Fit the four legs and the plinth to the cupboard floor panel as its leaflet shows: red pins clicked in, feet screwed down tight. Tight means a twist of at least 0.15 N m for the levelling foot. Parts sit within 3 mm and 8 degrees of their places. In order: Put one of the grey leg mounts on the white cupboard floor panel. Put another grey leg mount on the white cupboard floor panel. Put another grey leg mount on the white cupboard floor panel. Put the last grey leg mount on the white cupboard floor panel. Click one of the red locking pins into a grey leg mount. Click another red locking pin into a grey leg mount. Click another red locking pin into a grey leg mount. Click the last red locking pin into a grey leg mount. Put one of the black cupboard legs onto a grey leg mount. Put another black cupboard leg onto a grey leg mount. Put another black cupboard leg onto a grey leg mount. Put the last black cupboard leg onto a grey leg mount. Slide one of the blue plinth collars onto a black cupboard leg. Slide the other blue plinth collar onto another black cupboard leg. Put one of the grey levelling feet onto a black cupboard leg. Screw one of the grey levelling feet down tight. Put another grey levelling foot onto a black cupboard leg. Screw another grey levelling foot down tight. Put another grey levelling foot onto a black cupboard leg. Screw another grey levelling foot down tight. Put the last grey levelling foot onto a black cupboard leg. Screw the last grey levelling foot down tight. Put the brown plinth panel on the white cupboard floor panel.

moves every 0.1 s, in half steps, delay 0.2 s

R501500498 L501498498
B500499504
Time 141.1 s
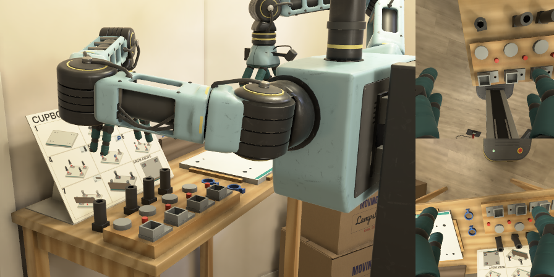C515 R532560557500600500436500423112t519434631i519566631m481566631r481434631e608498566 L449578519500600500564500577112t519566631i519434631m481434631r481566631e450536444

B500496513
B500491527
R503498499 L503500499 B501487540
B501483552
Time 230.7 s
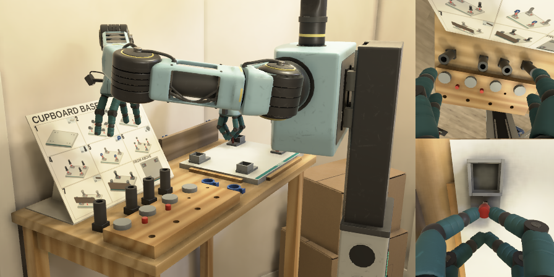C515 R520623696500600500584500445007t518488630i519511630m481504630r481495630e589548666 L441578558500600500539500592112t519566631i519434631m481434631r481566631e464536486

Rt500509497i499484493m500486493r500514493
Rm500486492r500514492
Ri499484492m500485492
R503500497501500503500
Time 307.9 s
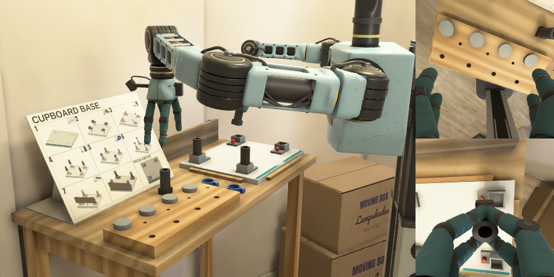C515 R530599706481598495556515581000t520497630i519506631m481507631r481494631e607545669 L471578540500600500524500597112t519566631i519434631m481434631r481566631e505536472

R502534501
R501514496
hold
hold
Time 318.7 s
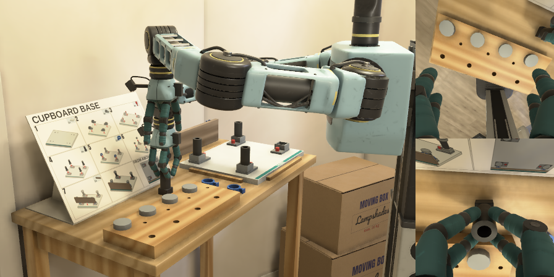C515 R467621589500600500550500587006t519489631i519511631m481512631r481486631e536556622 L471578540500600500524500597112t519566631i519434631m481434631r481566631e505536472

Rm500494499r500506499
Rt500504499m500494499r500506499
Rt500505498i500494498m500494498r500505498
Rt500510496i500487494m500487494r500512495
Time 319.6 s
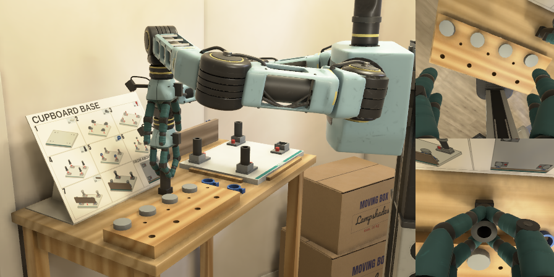C515 R467621589500600500550500587000t520497631i519505631m481506631r481492631e536556622 L471578540500600500524500597112t519566631i519434631m481434631r481566631e505536472

R536436533
R560432555499500504500
R585440578499502504500
R605454594498502506500
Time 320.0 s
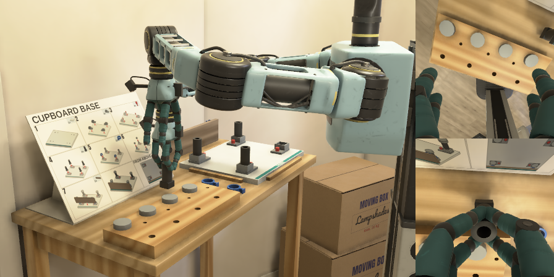C515 R470615591499600500550500587000t520497630i519505631m481506631r481492631e537553628 L471578540500600500524500597112t519566631i519434631m481434631r481566631e505536472

R616468605499502504500
R620476606499502504500e620482611
R620480606499502502500
R620482606499502502500
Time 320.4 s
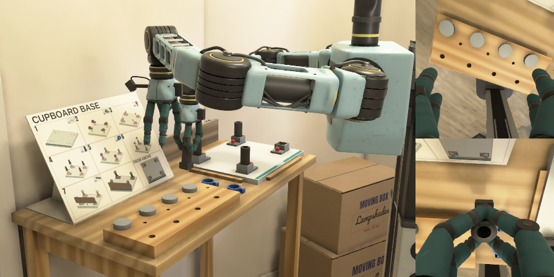C515 R486606606495600499551503586000t520497630i519505631m481506631r481492631e552549650 L471578540500600500524500597112t519566631i519434631m481434631r481566631e505536472

R620482606499502502500
R620482606499502504500
R620482606499502504500
R620482606499502504500
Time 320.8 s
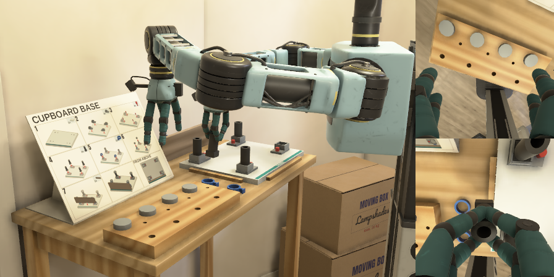C515 R506603625491600499551506586000t520497630i519505631m481506631r481492631e577547666 L471578540500600500524500597112t519566631i519434631m481434631r481566631e505536472

R620480606499502502500
R618480606499502504500
R618480606499502504500
R620482606499502504500e638498453
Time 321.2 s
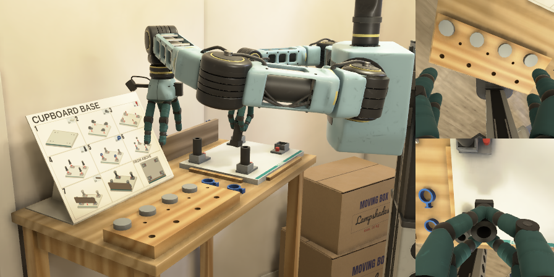C515 R527599644487599498552508585000t520497630i519505631m481506631r481492631e607545669 L471578540500600500524500597112t519566631i519434631m481434631r481566631e505536472

R620482605499502504500
R618484604499502504500
R614494600499502504500
R606508593500502504500e567506449
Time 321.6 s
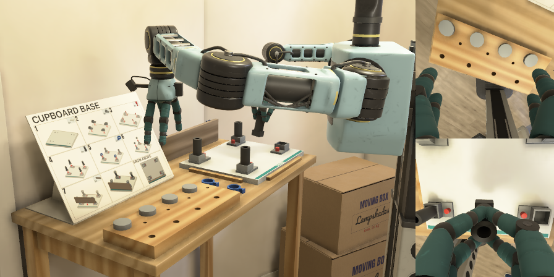C515 R547596663484599497553511584000t520497630i519505631m481506631r481492631e633544661 L471578540500600500524500597112t519566631i519434631m481434631r481566631e505536472

R587530575500502504500
R564548555
R539554532500502500500
R518550514
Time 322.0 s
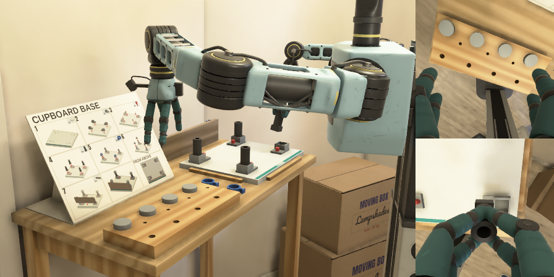C515 R565597679480598496553514584000t520497630i519505631m481506631r481492631e647544651 L471578540500600500524500597112t519566631i519434631m481434631r481566631e505536473

R506532502
R503516499
R503502499502500501500
hold
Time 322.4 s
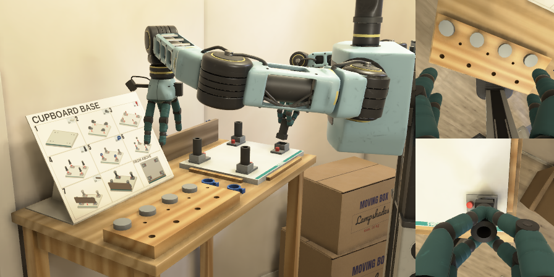C515 R570607684480598495554515583000t520497630i519505631m481506631r481492631e648544650 L471578540500600500524500597112t519566631i519434631m481434631r481566631e505536473

hold
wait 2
R500498496
R500498494
hold
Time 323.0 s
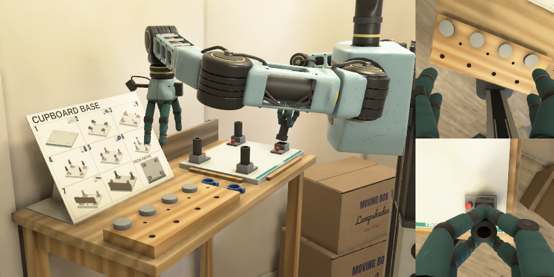C515 R570607684480598496554514583000t520497630i519505631m481506631r481492631e648544650 L471578540500600500524500597112t519566631i519434631m481434631r481566631e505536473

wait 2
R501498498
R501502498500498500500
R501508498500494500500
R501510498499492502500
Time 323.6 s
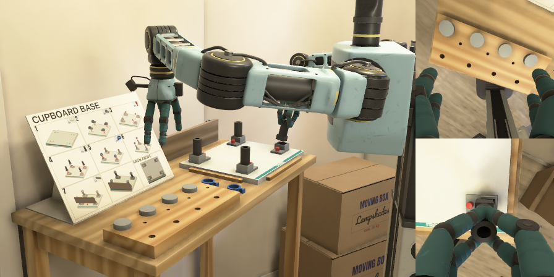C515 R570607683480598496554514583000t520497630i519505631m481506631r481492631e648544650 L471578540500600500524500597112t519566631i519434631m481434631r481566631e505536473

R501510498
R503508499
R507506498
R511502500501500498500
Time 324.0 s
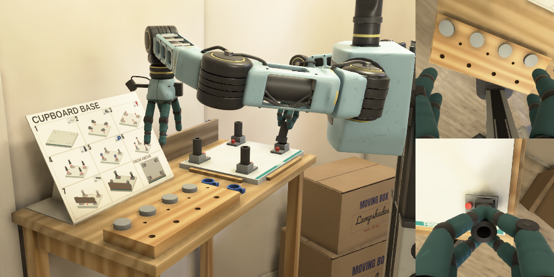C515 R570609683480598495551515585000t520497630i519505631m481506631r481492631e648544650 L471578540500600500524500597112t519566631i519434631m481434631r481566631e505536473

R507502498501500496500
R499504497503500493500
R493508495502500488500
R490508494504500484500
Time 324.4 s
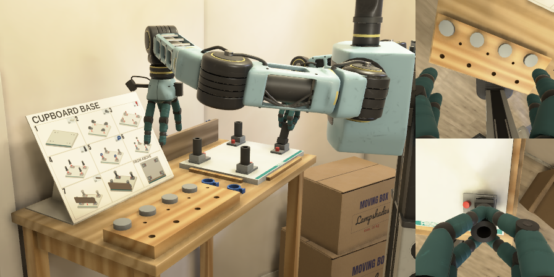C515 R571610684481598495551514585000t520497630i519505631m481506631r481492631e648544650 L471578540500600500524500597112t519566631i519434631m481434631r481566631e505536473

R489506496504500484500
R489506496504500484500
R489506496504500484500
R493508495502500488500
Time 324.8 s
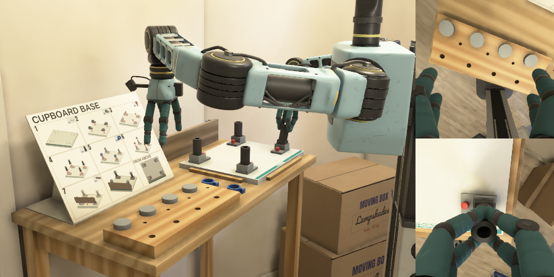C515 R569612683489599497551508585000t520497630i519505631m481506631r481492631e644543653 L471578540500600500524500597112t519566631i519434631m481434631r481566631e505536473

R495510496502500490500e479504515
R497510497503500493500e485508511
R497512497503500493500
R497508497
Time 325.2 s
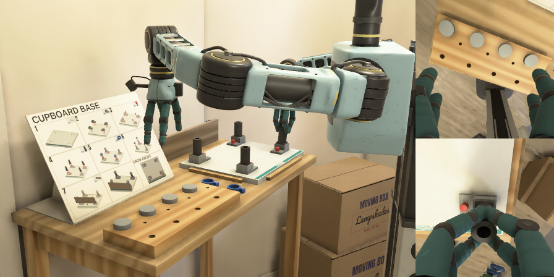C515 R568613683497600498552503585000t520497630i519505631m481506631r481492631e640543657 L471578540500600500524500597112t519566631i519434631m481434631r481566631e505536472

hold
R501502496
hold
hold
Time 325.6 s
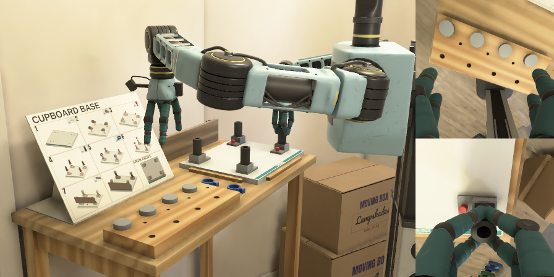C515 R567615683500600499552500585000t520497630i519505631m481506631r481492631e638543658 L471578540500600500524500597112t519566631i519434631m481434631r481566631e505536472

R501498498
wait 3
Rt499509495i500484491m500484491r500516491
R503500499500500500500t499498498i500497496m500496496r500505496
R503502497t499483501i500514500m500513500r500489500
Rt499481501i500523501m500521501r500482501
R501500496t499477501i500525501m500523501r500480501
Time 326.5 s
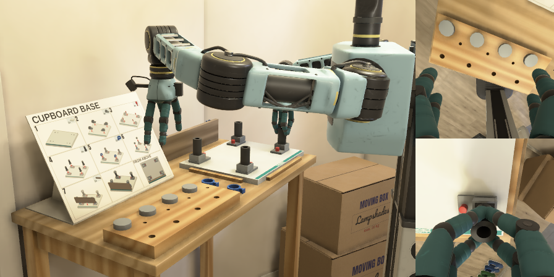C515 R567615683500600499552500585000t520496630i519505631m481506631r481492631e638543658 L471578540500600500524500597112t519566631i519434631m481434631r481566631e505536473

Ri500518500m500517500
R501498498t500493500i500507500m500506500r500494500
Rt500499500i500501500
Ri500498500r500501500
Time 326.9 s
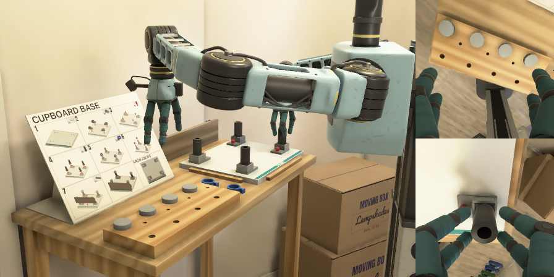C515 R567615683500600499552500585038t519473631i519528631m481527631r481474631e638543658 L471578540500600500524500597112t519566631i519434631m481434631r481566631e505536473

Rt500501500m500499500
Ri500498500
hold
R501496498
R501494498
R501484498
R501464496
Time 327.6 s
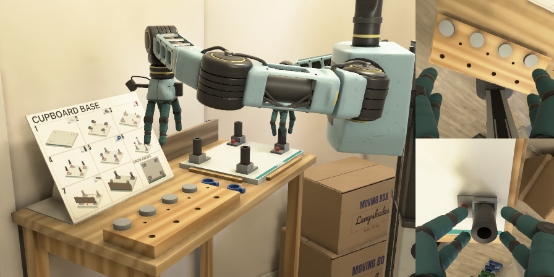C515 R567615683500600499552500585039t519472631i519527631m481528631r481473631e638543658 L471578540500600500524500597112t519566631i519434631m481434631r481566631e505536473

R495440490
R481420471
R458418447
R430436419
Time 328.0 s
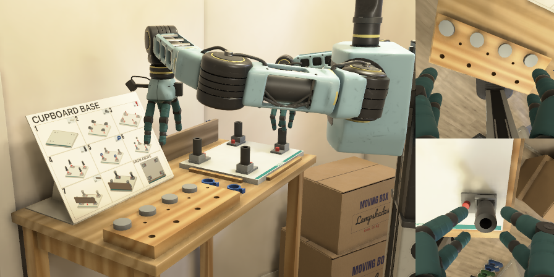C515 R567608682500600499552501585038t519472631i519527631m481528631r481473631e639543658 L471578540500600500524500597112t519566631i519434631m481434631r481566631e505536473

R409460398498502499500e426510542
R399484386
R396498380500502500500
R396508380
